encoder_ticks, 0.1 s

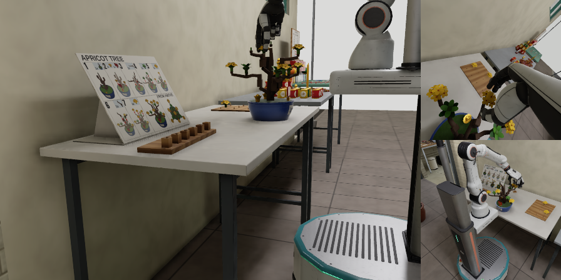R joints -2 -13 133 -60 58 78, 486 -93 1039, 5 1 -100, 44 -90 1, 62, tips 21 25 176, 34 108 178, 9 108 178, -14 57 91, -31 56 82. Torso joints 526. Base. Camera 70 1471 945, 39 -90 -19, -92 -39 -2
2022,1905,3558,1361,2712,2937,62,21,25,176,34,108,178,9,108,178,-14,57,91,-31,56,82,526,0,0,2048

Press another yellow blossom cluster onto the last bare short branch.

2022,1905,3557,1360,2712,2937,62,21,24,177,34,107,178,9,108,178,-14,57,93,-30,56,84,526,0,0,2048
